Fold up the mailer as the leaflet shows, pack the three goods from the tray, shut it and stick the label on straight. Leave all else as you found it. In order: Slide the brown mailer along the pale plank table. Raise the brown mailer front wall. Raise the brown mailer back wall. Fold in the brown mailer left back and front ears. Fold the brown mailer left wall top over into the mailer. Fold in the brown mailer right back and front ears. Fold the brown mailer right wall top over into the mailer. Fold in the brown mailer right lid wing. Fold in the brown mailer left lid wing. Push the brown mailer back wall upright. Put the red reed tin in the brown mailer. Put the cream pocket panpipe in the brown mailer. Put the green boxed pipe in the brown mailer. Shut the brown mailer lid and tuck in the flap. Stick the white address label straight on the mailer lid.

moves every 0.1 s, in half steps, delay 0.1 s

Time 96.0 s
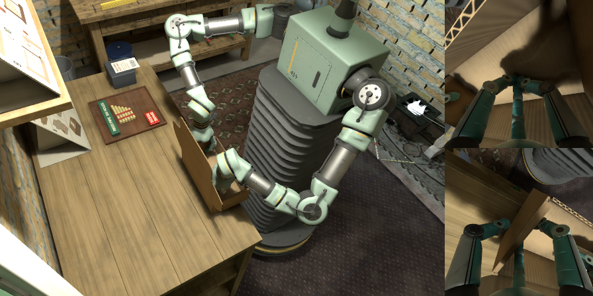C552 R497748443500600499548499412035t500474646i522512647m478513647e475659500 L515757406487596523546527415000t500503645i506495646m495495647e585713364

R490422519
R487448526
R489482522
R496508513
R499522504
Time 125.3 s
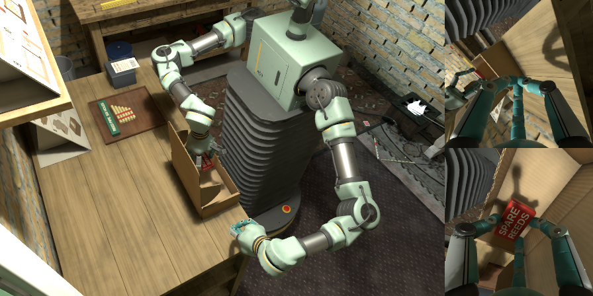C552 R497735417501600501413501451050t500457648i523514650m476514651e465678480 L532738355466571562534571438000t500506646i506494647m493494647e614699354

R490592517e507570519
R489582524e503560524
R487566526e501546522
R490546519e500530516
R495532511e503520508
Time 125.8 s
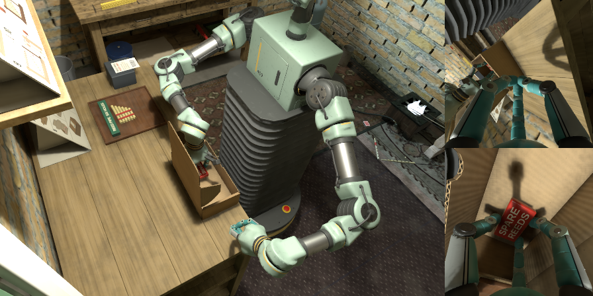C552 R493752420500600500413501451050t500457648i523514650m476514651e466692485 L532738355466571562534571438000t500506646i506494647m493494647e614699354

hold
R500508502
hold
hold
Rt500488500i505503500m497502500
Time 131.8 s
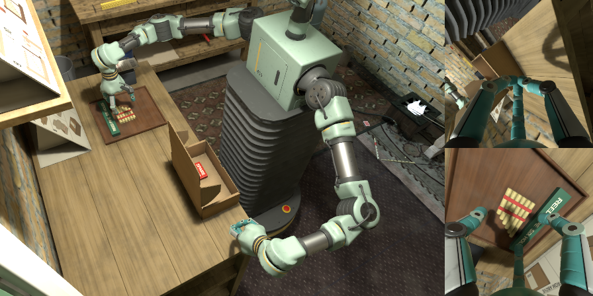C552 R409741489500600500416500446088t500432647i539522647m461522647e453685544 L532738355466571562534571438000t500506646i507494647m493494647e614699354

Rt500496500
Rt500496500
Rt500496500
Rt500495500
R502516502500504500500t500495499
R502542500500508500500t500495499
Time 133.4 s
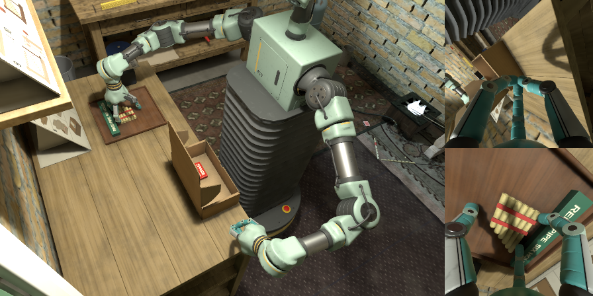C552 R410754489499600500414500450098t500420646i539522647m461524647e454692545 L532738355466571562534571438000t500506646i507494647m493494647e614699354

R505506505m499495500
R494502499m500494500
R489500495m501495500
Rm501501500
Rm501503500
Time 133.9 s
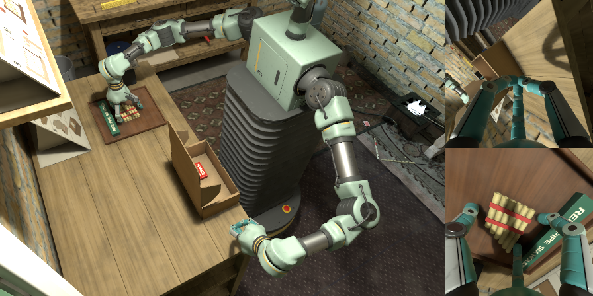C552 R411754490500600500414500450096t500420646i539522647m460519647e455692545 L532738355466571562534571438000t500506646i507494647m493494647e614699354

Rm500504500
hold
hold
R501508504500492500500
R501514506500484500500
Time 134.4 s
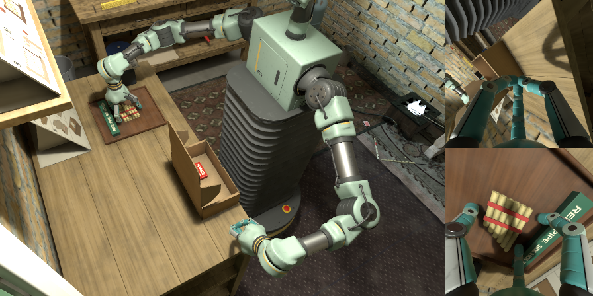C552 R410754489500600500414500450097t500420646i539522647m461522646e454692545 L532738355466571562534571438000t500506646i507494647m493494647e614699354

R501516506500484500500
R501512504
hold
hold
R502504502
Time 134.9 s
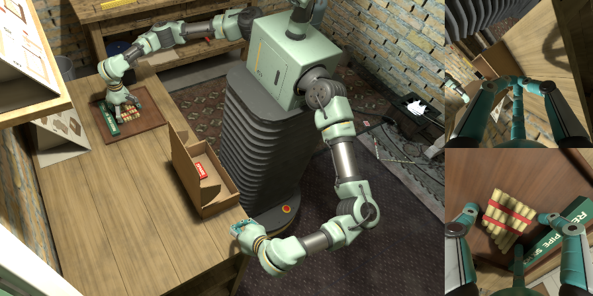C552 R410756490500600500418500443097t500420646i539522647m461522646e455693545 L532738355466571562534571438000t500506646i507494647m493494647e614699354

hold
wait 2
Rt500509502i493497500m506497500
Rt500513504
Rt500513503i493497500
Rt500510501i494496499m505497500
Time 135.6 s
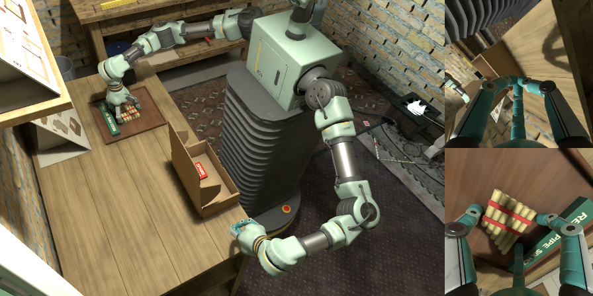C552 R411756490500600500418500443086t500427648i535520647m465521647e455693545 L532738355466571562534571438000t500506646i507494647m493494647e614699354

Rt500507500i494496499m505497500
Rt500508500i494496499m505497500
Rt500511501i495495500m504496501
Rt500514501i496494500m504495500
Rt500515501i496493500m504494500
Rt500516501i495491498m504493499
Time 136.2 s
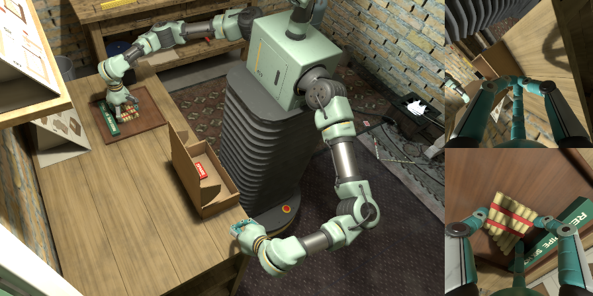C552 R411756490500600500418500443074t500436649i530519648m470519648e455693545 L532738355466571562534571438000t500506646i507494647m493494647e614699354

Ri495489498
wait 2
R501468504
R506430501
R531394490498502500500
R568384477
R606404462500504500500
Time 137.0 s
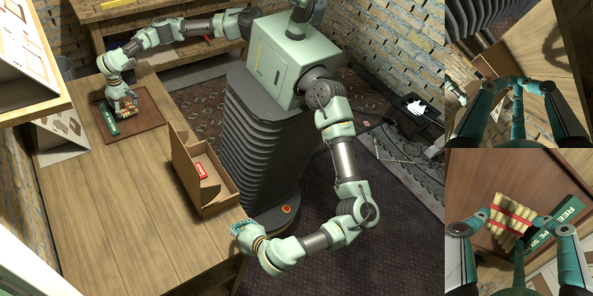C552 R412746489500600500418500443071t500438649i529517648m471518648e454688547 L532738355466571562534571438000t500506646i507494647m493494647e614699354

R633434452
R652462446500504498500
R662476443500506498500e491472477 L500502502
R667484438500506498500e488476455
R667488436500506498500e486476435
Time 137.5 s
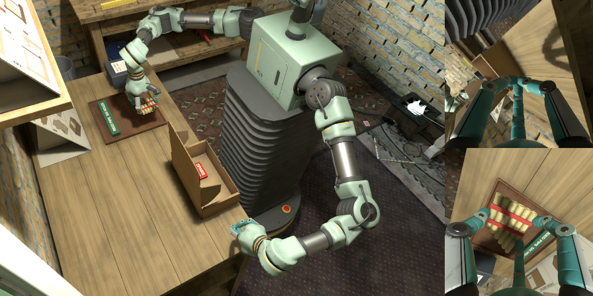C552 R439731479499600500416499446071t500438649i529517648m471518648e452678549 L532738355466571562534571438000t500506646i507494647m493494647e614699354

R664492430500506498500e485476413
R660494429e488478393
R658494425500504498500e493474372
R655494423500504498500e503472354
R653496420500506498500e514474343
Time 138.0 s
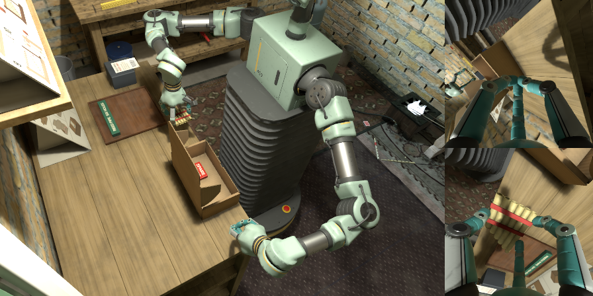C552 R474729464499600500414499449071t500438649i529517648m471518648e450674530 L532738355466571562534571438000t500506646i507494647m493494647e614699354

R648498412e527474335
R630502380e545482323
R607504345e567494316
R577506329e579506330
R549508330e582510356
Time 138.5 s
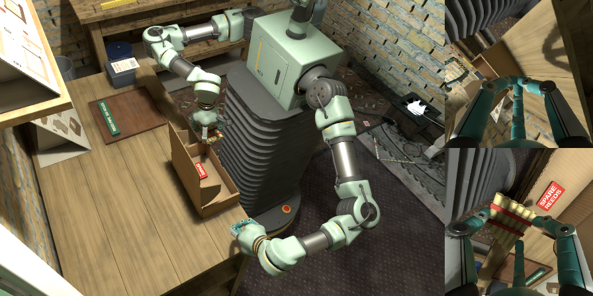C552 R503728441499600500413500451071t500438649i529517648m471518648e457670493 L532738355466571562534571438000t500506646i507494647m493494647e614699354

R515510333e580514383
R487514338e583522394
R471524367e571532422
R468536407
R475554451 Lm506504497
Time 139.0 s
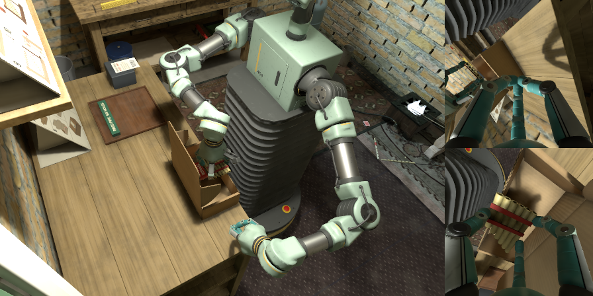C552 R508731405500600501413501451071t500438649i529517648m471518648e475674467 L532738355466571562534571438000t500506646i507494647m493494647e614699354

R485568480
R495582493
R501590492
R507582489
R508566487 Lt500497498
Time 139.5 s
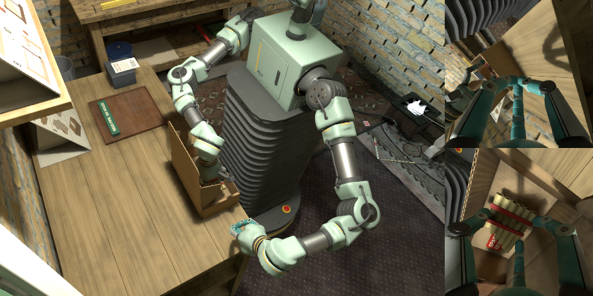C552 R505745398500600500413500451071t500438649i529517648m471518648e481685464 L532738355466571562534571438000t500506646i507495647m494495647e614699354

R507546491
R504532498
R500520502
Rt500501498i498496499 Li495503498
R501514504500502500500t500499498
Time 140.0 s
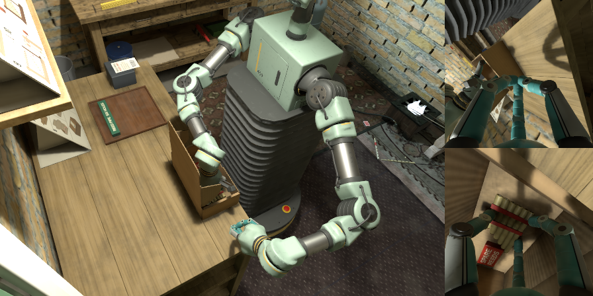C552 R506754396500600500413500451061t500446650i526511647m472515647e485691463 L532738355466571562534571438000t500506646i507495647m494495647e614699354

Rt500498498i499497500m501497500 Lm505503497
Rt500502498i499499500m501498500
Rt500507498m500499500
R503502506t500512499i500501501
R503480508
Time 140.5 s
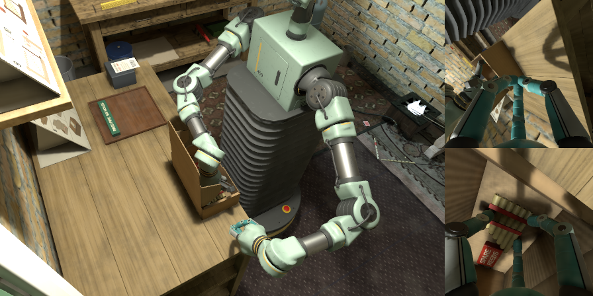C552 R506754395500600500412499452059t500446646i527509646m472513647e485691463 L532738355466571562534571438000t500506646i506495647m493495647e614699354

R498452512500498500500t500505501e486470500
R492424519t500503501
R489410522t500499500
R492412519
R502424518
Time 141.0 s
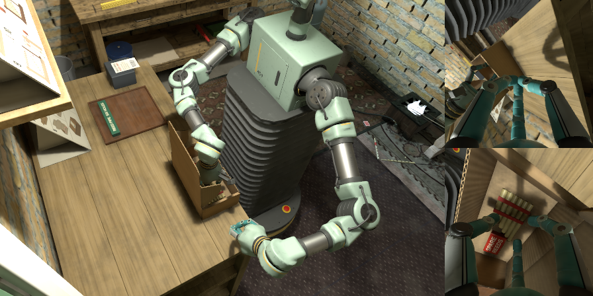C552 R505744397500600499413499451054t500455647i527510647m472513647e481685464 L532738355466571562534571438000t500506646i506495647m493495647e614699354

R514438530t500499500
R522452564
R531466611e443464558
R524478650e428468582
R506488669e424478601
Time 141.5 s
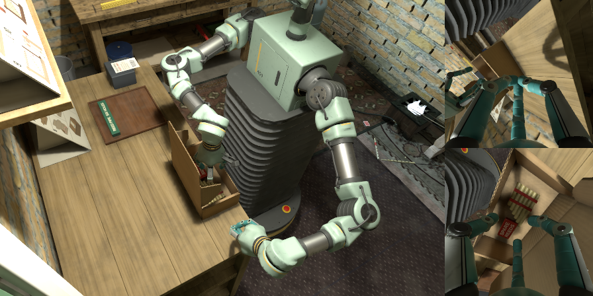C552 R508730407499600499413499451055t500453647i527510647m472513647e473674469 L532738355466571562534571438000t500506646i506495647m493495647e614699354

R480494674e423480619
R451496682e420480648
R420500676e427490669 Lm506503497
R386502644e440504677
R360502605e459512667
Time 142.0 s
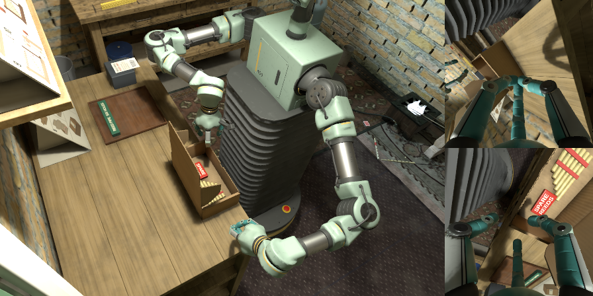C552 R502728444499600499413499451055t500453647i527510647m472513647e456671497 L532738355466571562534571438000t500506646i506495647m493495647e614699354

R345502579e477512646
R342504569e488512629
R339504563e496510611
R339504561e502510593
R338506559e505514572
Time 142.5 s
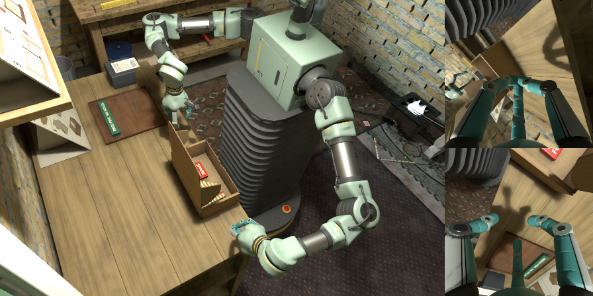C552 R470728461500600499413500451055t500453647i527510647m472513647e450674529 L532738355466571562534571438000t500506646i506495647m493495647e614699354

R340510557
R340516555
R340524553
R339530551500498502500
R341536547
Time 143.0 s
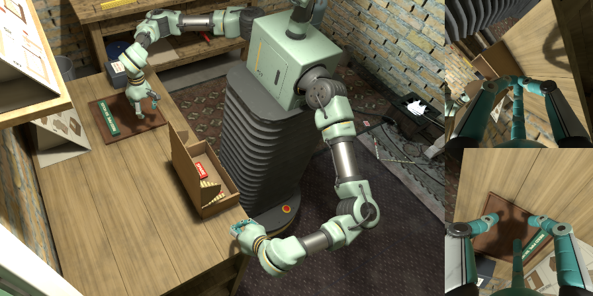C552 R435730472501600500413500451055t500453647i527510647m472513647e451678541 L532738355466571562534571438000t500506646i506495647m493495647e614699354

R348542542
R358544537
R383540529
R410532522
R447520513
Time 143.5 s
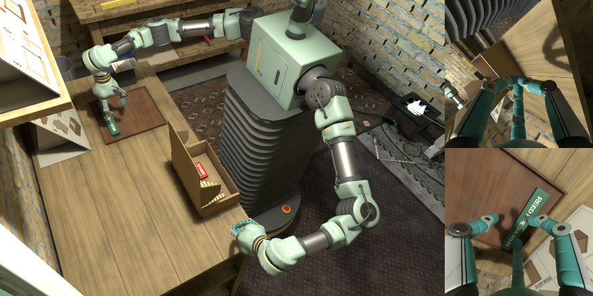C552 R402738481501600500413501450055t500453647i527510647m472513647e451683532 L532738355466571562534571438000t500506646i506495647m493495647e614699354

hold
hold
hold
hold
hold
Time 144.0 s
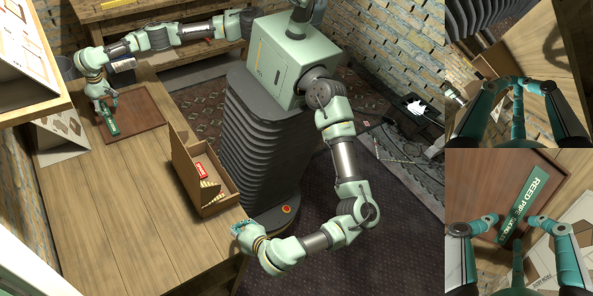C552 R395741482500600500413500450055t500453647i527510647m472513647e451683526 L532738355466571562534571438000t500506646i506495647m493495647e614699354

Rt500509500i502506500m496506500
hold
Ri503506500m495505500
Ri504504500m494504500
Ri505503500m494503500
Ri505503500
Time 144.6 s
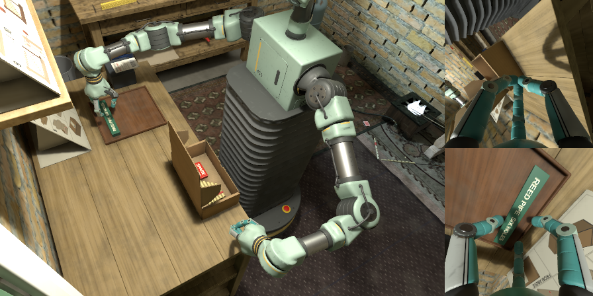C552 R395741482500600500413500450058t500462647i530517647m467519647e451683526 L532738355466571562534571438000t500506646i506495647m493495647e614699354

Ri505503500
Ri505503500m499501500
hold
hold
hold
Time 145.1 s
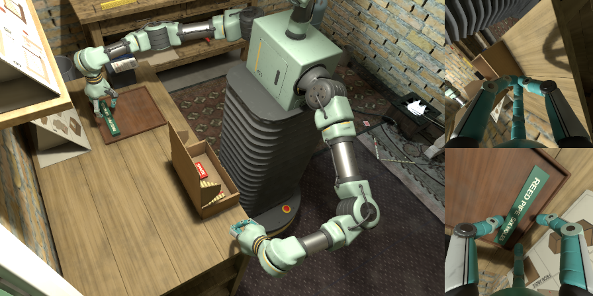C552 R395741482500600500413500450066t500462647i537521647m463521647e451683526 L532738355466571562534571438000t500506646i506495647m493495647e614699354

R501530504
R500558502
R502576502
R502570502
R502554504500500500500
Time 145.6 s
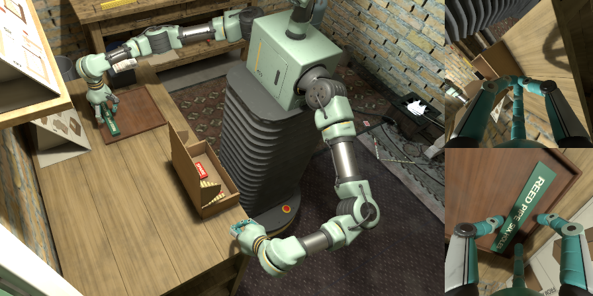C552 R395750482500600500413500450067t500462647i537522647m463521647e452686524 L532738355466571562534571438000t500506646i506495647m493495647e614699354

R502538504
R502520502
hold
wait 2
Rt500504502i494497500m505497501
hold
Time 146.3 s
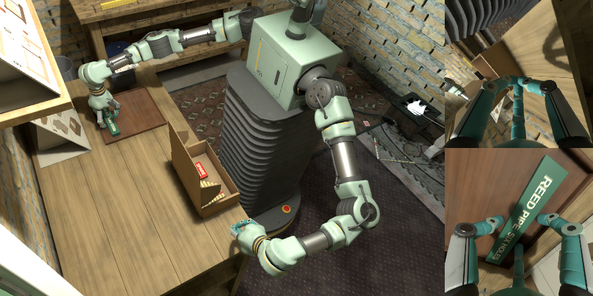C552 R395756482500600500413500450067t500462647i537522647m463521647e453690522 L532738355466571562534571438000t500506646i506495647m493495647e614699354

Rt500504502i494497500m505497500
Rt500504502i495497500m506497500
Rt500505501i495497500m506497500
Rt500507500i495497500m506497500
Rt500508500i494496500m506496500
